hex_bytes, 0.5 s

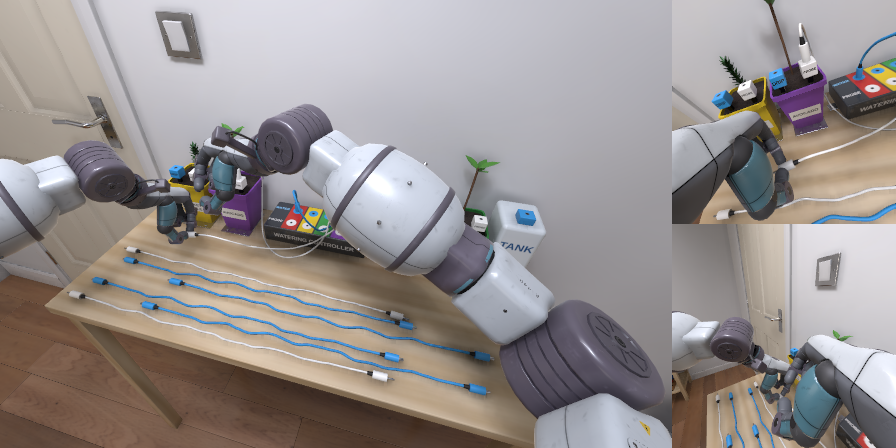R -243 348 477, -56 82 -15, -46 -16 87, 13, tips 24 35 133, 26 82 135, 9 54 93. L -349 522 559, 13 98 -13, -3 -13 -99, 0, tips 24 -43 133, 27 -70 136, 9 -54 85. Base. Camera 578, 1 65 76, 100 -2 0

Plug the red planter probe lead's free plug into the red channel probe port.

85590899E8228047CFE44800800800800800800800800800955A0B7103A2C697FEFFF8008008008008008008017FE7CC800800800
